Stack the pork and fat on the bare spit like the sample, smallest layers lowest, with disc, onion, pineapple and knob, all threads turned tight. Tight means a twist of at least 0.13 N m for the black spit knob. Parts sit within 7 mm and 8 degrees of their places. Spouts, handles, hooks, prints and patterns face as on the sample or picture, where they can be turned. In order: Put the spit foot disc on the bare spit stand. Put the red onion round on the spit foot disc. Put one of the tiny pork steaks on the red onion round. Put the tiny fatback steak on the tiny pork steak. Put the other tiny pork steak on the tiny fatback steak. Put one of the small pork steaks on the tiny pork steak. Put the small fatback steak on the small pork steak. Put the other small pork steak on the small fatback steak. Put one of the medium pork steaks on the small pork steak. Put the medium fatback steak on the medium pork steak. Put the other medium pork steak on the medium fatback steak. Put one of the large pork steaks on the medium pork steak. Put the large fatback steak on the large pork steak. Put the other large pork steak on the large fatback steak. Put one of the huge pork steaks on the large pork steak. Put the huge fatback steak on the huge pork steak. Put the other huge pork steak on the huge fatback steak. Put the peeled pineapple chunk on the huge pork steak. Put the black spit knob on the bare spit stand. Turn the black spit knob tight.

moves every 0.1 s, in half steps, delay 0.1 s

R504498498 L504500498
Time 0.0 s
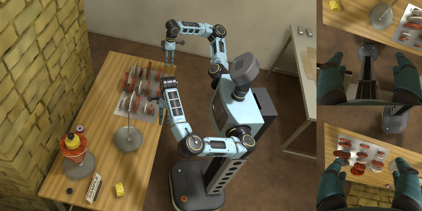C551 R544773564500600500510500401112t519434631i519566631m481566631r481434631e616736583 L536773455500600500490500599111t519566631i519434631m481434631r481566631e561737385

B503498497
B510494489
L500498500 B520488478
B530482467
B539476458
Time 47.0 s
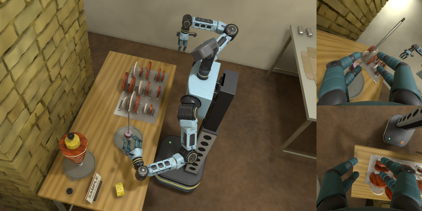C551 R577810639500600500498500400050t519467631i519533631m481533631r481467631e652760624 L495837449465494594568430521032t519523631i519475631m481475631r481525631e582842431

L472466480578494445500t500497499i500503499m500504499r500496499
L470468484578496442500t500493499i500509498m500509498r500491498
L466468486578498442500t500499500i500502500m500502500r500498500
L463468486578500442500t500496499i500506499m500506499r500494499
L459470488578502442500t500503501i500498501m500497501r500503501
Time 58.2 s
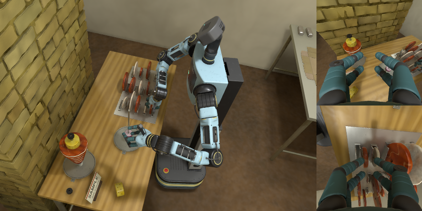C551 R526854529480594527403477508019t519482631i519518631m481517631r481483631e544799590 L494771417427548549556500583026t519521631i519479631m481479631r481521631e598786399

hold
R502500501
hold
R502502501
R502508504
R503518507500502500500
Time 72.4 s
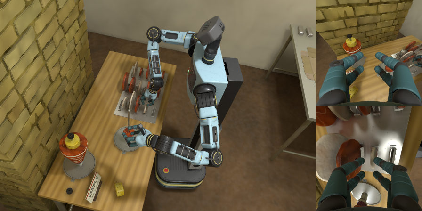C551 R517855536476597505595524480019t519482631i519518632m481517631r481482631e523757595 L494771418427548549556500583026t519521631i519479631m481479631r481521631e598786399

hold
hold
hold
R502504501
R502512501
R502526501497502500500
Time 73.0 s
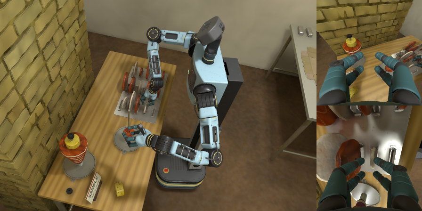C551 R517855536476597505595524481019t519482631i519518632m481517631r481482631e523757595 L494771418427548549556500583026t519521631i519479631m481479631r481521631e598786399

R502536501e507536500
R502544501e512550504
R500546503e512548501
R502538504
R503526502
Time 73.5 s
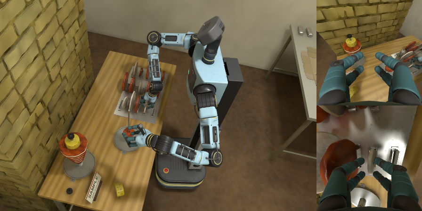C551 R517864536477597504595524480019t519482631i519518632m481517631r481482631e524764595 L494771418427548549556500583026t519521631i519479631m481479631r481521631e598786399

hold
hold
hold
Rt500505500i500494499m500494499r500505500
hold
R502500501t500505500i500494500m500494500r500505500
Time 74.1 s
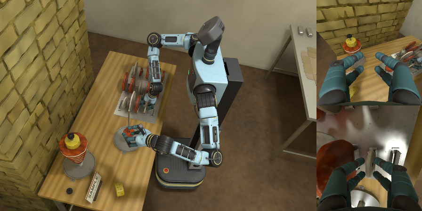C551 R517866536476597504595524480014t519485631i519515631m481514631r481484631e525767594 L494771417427548549556500583026t519521631i519479631m481479631r481521631e598786399

Rt500505500i500495500m500495500r500505500
Rt500505500i500495500m500495500r500505500
Rt500502499i500497498m500497498r500504498
Rt500504497i500492496m500492496r500508496
Rt500507496i500487494m500487494r500513494
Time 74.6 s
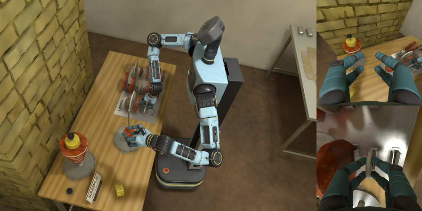C551 R517866535476597504595524480006t519489632i519512632m481511632r481488632e525767594 L494771417427548549556500583026t519521631i519479631m481479631r481521631e598786399

Rm500487494
R500494503r500511495
R500486503
R500470503500500493500
R500456503497500483500
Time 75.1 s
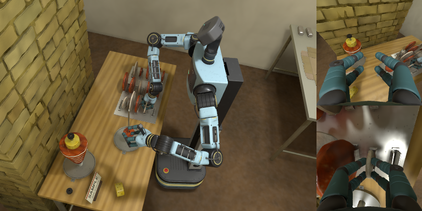C551 R517865536476597504595524480005t519489630i519510631m481510631r481489631e525766595 L494771417427548549556500583026t519521631i519479631m481479631r481521631e598786399

R498442503496500475500
R497434500494500471500
R497436500494500471500
R499444502495500477500
R500464500496500485500
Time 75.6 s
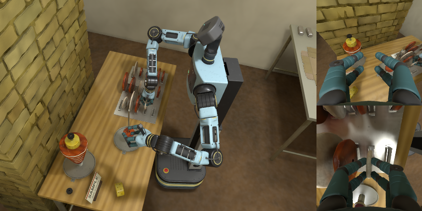C551 R517854536493600502598507480004t519489630i519510631m481510631r481489630e525758600 L494771418427548549556500583026t519521631i519479631m481479631r481521631e598786399

R502482501
hold
hold
hold
hold
hold
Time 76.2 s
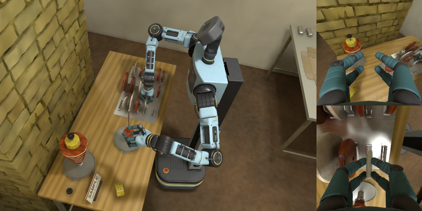C551 R517849536500600500598500480004t519489630i519510631m481510631r481489630e525756601 L494771417427548549556500583026t519521631i519479631m481479631r481521631e598786399

R503502502
hold
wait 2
R499474494497516508500
R496448488492530514500
R495420477487548525500
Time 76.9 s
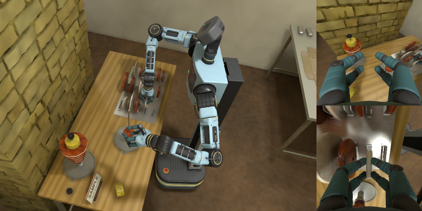C551 R517849535499600500597501478004t519489630i519510631m481510631r481489630e525756602 L494771417427548549556500583026t519521631i519479631m481479631r481521631e598786399

R493402468482560529500
R492388460474568533500
R486380454469574534500e500466503
R485378448464574533500
R483378441460574533500
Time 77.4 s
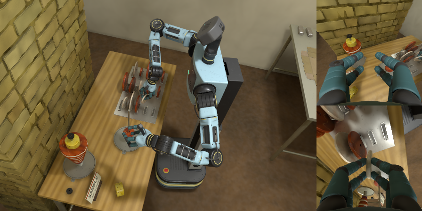C551 R514825527472596490573514433004t519490630i519510631m481510631r481489630e526748604 L494771418427548549556500583026t519521631i519479631m481479631r481521631e598786400

R482382436455572529500
R480384432450570529500
R479390426444566527500
R478398423442564527500
R475408421437562527500
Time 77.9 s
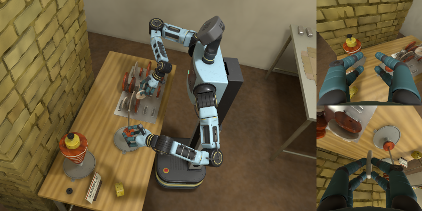C551 R509803514448583482532499405004t519490630i519510631m481510631r481489630e523746598 L494771417427548549556500583026t519521631i519479631m481479631r481521631e598786400

R475420421433558526500e481510430
R476434424429554524500
R477448425425550523500
R478466431423544522500
R480482435421540522500
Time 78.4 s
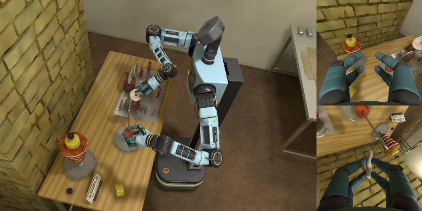C551 R502785495423558473492449414004t519490630i519510631m481510631r481489630e519751580 L494771417427548549556500583026t519521631i519479631m481479631r481521631e598786399

R483500441419536521500e504562446
R485514445417530520500e509568453
R487528452417524517500e514572459
R490538459420520517500e520578465
R493544468428514515500e522572472
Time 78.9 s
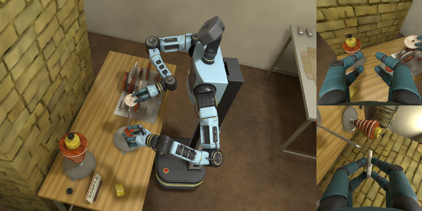C551 R498785483410531469485411456004t519490630i519510631m481510631r481489630e520762572 L494771417427548549556500583026t519521631i519479631m481479631r481521631e598786399

R496542475440508512500e522560479
R499536487463504508500e516542487
R501526496e509524494
Re504510498
R500504503499500502500
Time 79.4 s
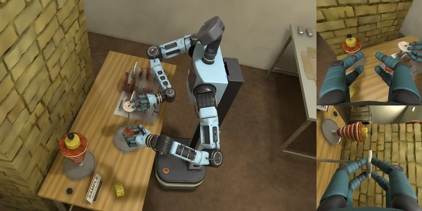C551 R496793477406511467490401495004t519490630i519510631m481510631r481489630e524774567 L494771417427548549556500583026t519521631i519479631m481479631r481521631e598786399

hold
R503500502
hold
Rt500505498i500488494m500487493r500510496
hold
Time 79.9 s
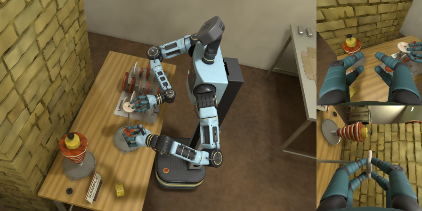C551 R496793477406511467490401495004t519490630i519510631m481510631r481489630e525774567 L494771417427548549556500583026t519521631i519479631m481479631r481521631e598786399

hold
R503496502
hold
hold
hold
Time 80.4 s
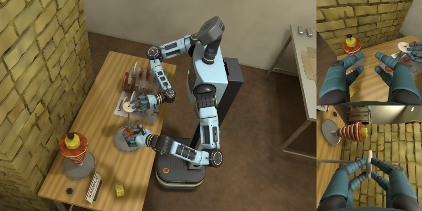C551 R496793477406511467490401495004t519489630i519510630m481510630r481489630e525774567 L494771417427548549556500583026t519521631i519479631m481479631r481521631e598786399

R502502501
R500506500498500499500
R500512500
R502518501
R503532502
R503546502e506514495
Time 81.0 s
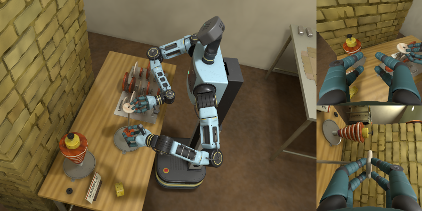C551 R496795477406511467490401496004t519489630i519510630m481510630r481489630e525775567 L494771417427548549556500583026t519521631i519479631m481479631r481521631e598786399

R503564502e510520493
R502582501e515528489
R502602501e524540487
R502616504e529546484
R503624502501498498500e534550480
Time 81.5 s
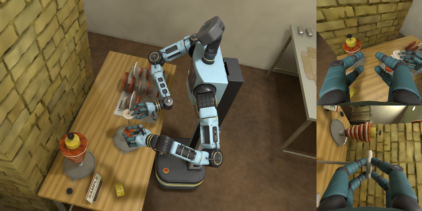C551 R496812477406511467490401496004t519489630i519510630m481510630r481489630e528780565 L494771417427548549556500583026t519521631i519479631m481479631r481521631e598786399

R505626503502498497500e536548477
R503624502503500490500e538544478
R503620502506500482500e534538480
R502608504510500473500e526528487
R502590504511500466500e517518493
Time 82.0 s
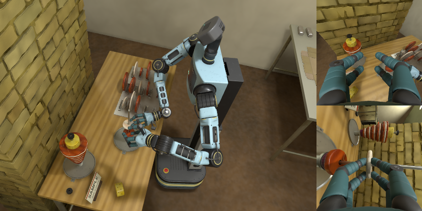C551 R496839477407517468484401494004t519489630i519510630m481510630r481489630e536791560 L494771417427548549556500583026t519521631i519479631m481479631r481521631e598786399

R502566504509500470500e510508497
R500542503508500479500t500504499i500491496m500490496r500508497
R502522501504498488500t500501500i500497499m500497499r500503499
Rt500499500i500501500m500501500r500499500
Rt500497500i500503500m500503500r500497500
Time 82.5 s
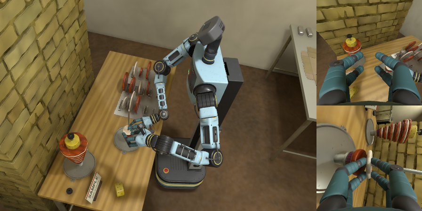C551 R496852477411534469468406488006t519488631i519511631m481511631r481488631e538793560 L494771417427548549556500583026t519521631i519479631m481479631r481521631e598786400

hold
hold
hold
hold
R508496506
R519492508
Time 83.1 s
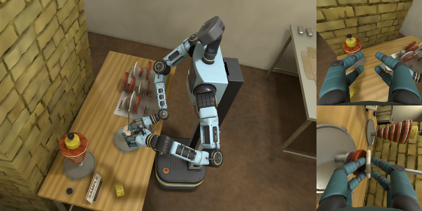C551 R496852477412535468468406488011t519486631i519513630m481513631r481486631e538793560 L494771417427548549556500583026t519521631i519479631m481479631r481521631e598786400

R534486514
R548480522i500501500m500501500
R552474537500502497500
R547472555500502493500i500502500m500502500r500499500e484492550
R537472575499504487500t500499500i500502500m500502500e476482569
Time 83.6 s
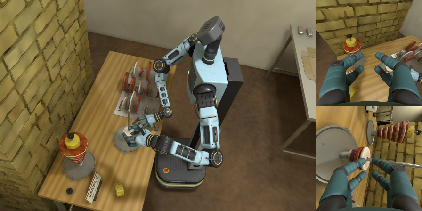C551 R504848481412536469466407488012t519486631i519514631m481514631r481486631e537793566 L494771417427548549556500583026t519521631i519479631m481479631r481521631e598786400

R527472593500504483500t500498500i500502500m500502500r500498500e475476588
R520472610499506477500e478468604
R512470621500506476500e486460617
R506472629500506473500m500501500e493448627
R500474635499508470500e504440633
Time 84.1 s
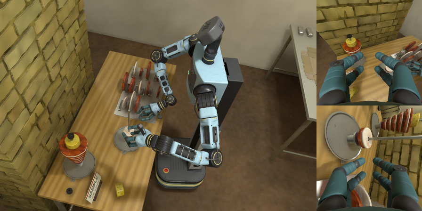C551 R509843500417547470454412489016t519484631i519516631m481516631r481484631e533788584 L494771417427548549556500583026t519521631i519479631m481479631r481521631e598786399

R496476637500510466500e516430636
R492478639499512463500e530420634
R489480640501512461500e545414630
R487482640501512461500e559410620
R484484640502514460500
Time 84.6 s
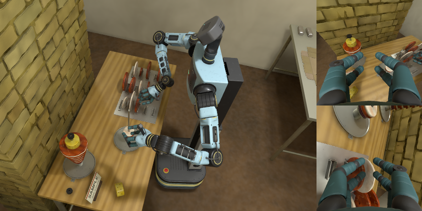C551 R508838532432569476431428493016t519484631i519516631m481516631r481484631e539769618 L494771418427548549556500583026t519521631i519479631m481479631r481521631e598786400

R482484639503516458500
R479488640503516458500
R478490639504516459500
R476494637504516459500e571448545
R473496638505518462500
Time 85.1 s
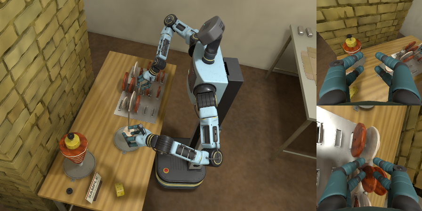C551 R505837559451586483413450499016t519484631i519516631m481517631r481484631e554756633 L494771418427548549556500583026t519521631i519479631m481479631r481521631e598786399

R473498638505518462500
R473500638507518463500
R476502637507516466500
R476506637508514469500
R477506636508514471500
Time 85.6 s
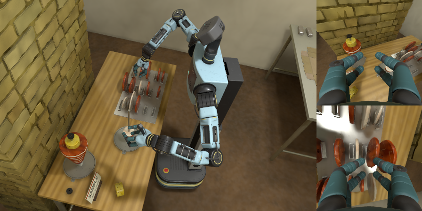C551 R500837589475596491403476509016t519484631i519516631m481517631r481484631e565750639 L494771418427548549556500583026t519521631i519479631m481479631r481521631e598786399

R476508630508512471500e485490497
R479508620507512476500
R481506609508510479500
R487506591506508485500
R491504572505506489500
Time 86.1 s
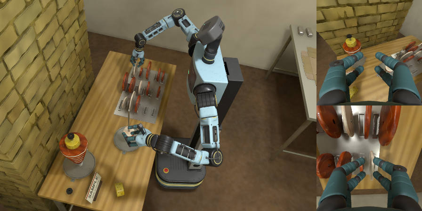C551 R495839616495600497401495517016t519484631i519516631m481517631r481484631e563749638 L494771418427548549556500583026t519521631i519479631m481479631r481521631e598786399

R495502545505504493500
hold
hold
hold
hold
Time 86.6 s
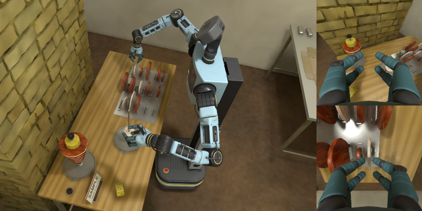C551 R494840626500600500402500519016t519484631i519516631m481517631r481484631e561750637 L494771418427548549556500583026t519521631i519479631m481479631r481521631e598786400

hold
hold
R501500498
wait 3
R501504498
R501512498
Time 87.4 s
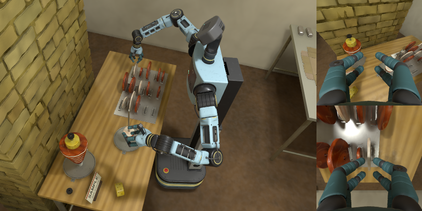C551 R493840625500600500402500519016t519484631i519516631m481517631r481484631e561750637 L494771418427548549556500583026t519521631i519479631m481479631r481521631e598786399

R501526498
R501536498
R501544498
R503544500
R503536500
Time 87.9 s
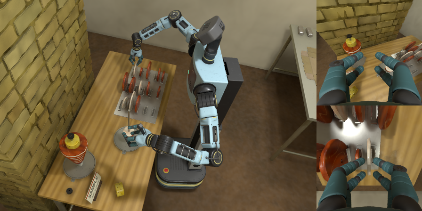C551 R493847625500600500402500519016t519484631i519516631m481517631r481484631e558751636 L494771418427548549556500583026t519521631i519479631m481479631r481521631e598786399

R502524501
R503514500
hold
hold
Rt500504500i500496500m500496500r500504500
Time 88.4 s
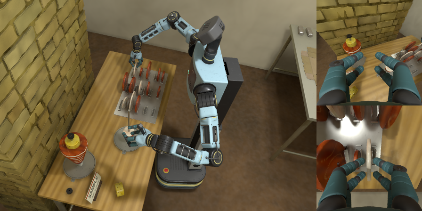C551 R493851625500600500402500519016t519484631i519516631m481517631r481484631e556753635 L494771418427548549556500583026t519521631i519479631m481479631r481521631e598786400

hold
R502498501m500496500
Rt500504500i500496500m500496500r500504500
Rm500496500r500504500
Rt500502500i500496500m500496500
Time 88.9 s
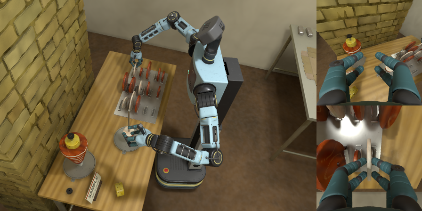C551 R493851625500600500402500519007t519488631i519512631m481512631r481488631e556753635 L494771418427548549556500583026t519521631i519479631m481479631r481521631e598786399

Rt500502499i500496498m500496498r500504498
Rt500508496i500487494m500487494r500512494
Rt500514493i500479489m500480489r500521489
Rt500515493i500478488m500478488r500522488
Rt500514494r500521489
R503492500t500513494
R503484500
R503470500
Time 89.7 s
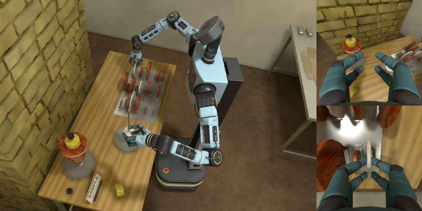C551 R493851625500600500402500519003t519490630i519510630m481510630r481490630e556753635 L494771418427548549556500583026t519521631i519479631m481479631r481521631e598786399

R501456498e510482507
R503438500
R503430500
R503434500
R503446500
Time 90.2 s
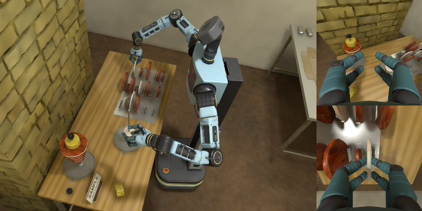C551 R493841625500600500402500519003t519490630i519510630m481510630r481490630e560750637 L494771418427548549556500583026t519521631i519479631m481479631r481521631e598786399

R503464500
hold
hold
hold
R478506504
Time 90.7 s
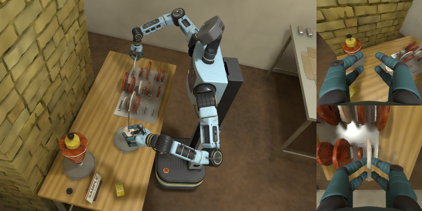C551 R493834625500600500402500519003t519490630i519510630m481510630r481490630e563748638 L494771418427548549556500583026t519521631i519479631m481479631r481521631e598786399

R454514509
R429524514
R418530515500502503500
R418536513
R428540512
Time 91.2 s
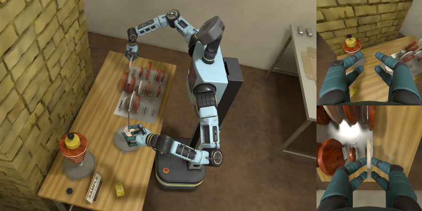C551 R483838627500600500402501520003t519490630i519510630m481510630r481490630e552750633 L494771418427548549556500583026t519521631i519479631m481479631r481521631e598786399

R453542508e443532452
R479542505e463524466
R496534502
R502522501
R503510500
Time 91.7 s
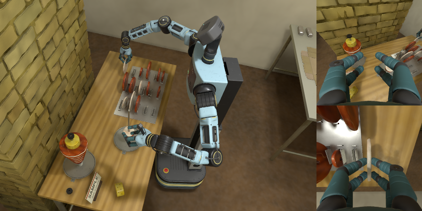C551 R473848629500600500402500520003t519490630i519510630m481510630r481490630e541756624 L493771418427548549556500583026t519521631i519479631m481479631r481521631e598786400

hold
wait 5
R503496500
hold
hold
R503498500
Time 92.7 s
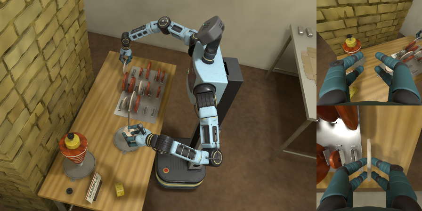C551 R473849629499600500402499520003t519490630i519510630m481510630r481490630e541757624 L494771418427548549556500583026t519521631i519479631m481479631r481521631e598786400

R503502500
R503504500
R501506498
R501508498
R503510500
R502510501
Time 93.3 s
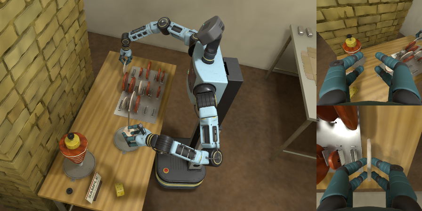C551 R473851629499600500402499520003t519490630i519510630m481510630r481490630e540758623 L494771418427548549556500583026t519521631i519479631m481479631r481521631e598786400

R502510501
R503510500
hold
R503496500
hold
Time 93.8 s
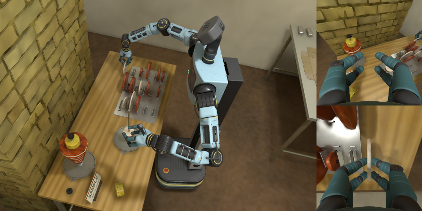C551 R473853629499600500402499520003t519490630i519510630m481510630r481490630e540759622 L494771418427548549556500583026t519521631i519479631m481479631r481521631e598786400

hold
hold
hold
hold
R503498500t500508497i500487494m500487494r500513494
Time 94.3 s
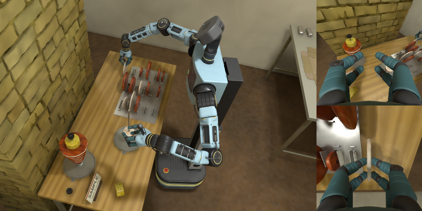C551 R473853629499600500402499520003t519490630i519510630m481510630r481490630e540759622 L493771418427548549556500583026t519521631i519479631m481479631r481521631e598786400

Rt500501499i500498499m500498499r500502499
Rt500498500i500502500m500502500r500498500
Rt500496500i500504500m500504500r500496500
Rt500496500i500504500m500504500r500496500
hold
Rt500498500i500503500m500503500r500497500
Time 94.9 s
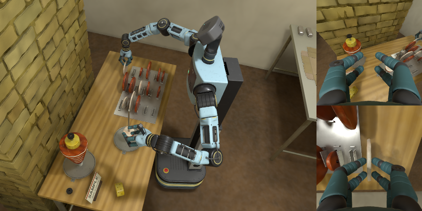C551 R473853629499600500402499520012t519486630i519514630m481514630r481486630e540759622 L494771418427548549556500583026t519521631i519479631m481479631r481521631e598786400

Rt500498500
Rt500498501i500502501m500502501r500498501
hold
hold
Ri500501500m500501500
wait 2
R503492500
R503482500
R503462500
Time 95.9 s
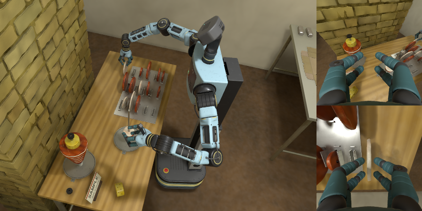C551 R473852629499600500402499520019t519483631i519518631m481518631r481483631e540759622 L494771418427548549556500583026t519521631i519479631m481479631r481521631e598786400

R506446499t500498500i500501500m500501500r500498500
R522444501495498497500
R539454503490498493500i500501500m500501500
R561472504485498490500
R574490506480498486500
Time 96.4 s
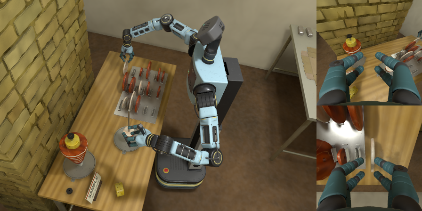C551 R477842629501600497402502519021t519481631i519519631m481519631r481481631e545754627 L494771418427548549556500583026t519521631i519479631m481479631r481521631e598786400

R586512507477496484500
R592530509476496483500
R592544509476496483500e530516516
R587552508477496484500e520516509
R575552509480496486500
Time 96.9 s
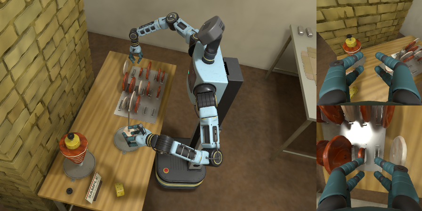C551 R495847630513597481402516515022t519481631i519519631m481519631r481481631e554755634 L494771418427548549556500583026t519521631i519479631m481479631r481521631e598786399

R561546507483498490500
R538530505
R520514502495500497500
hold
hold
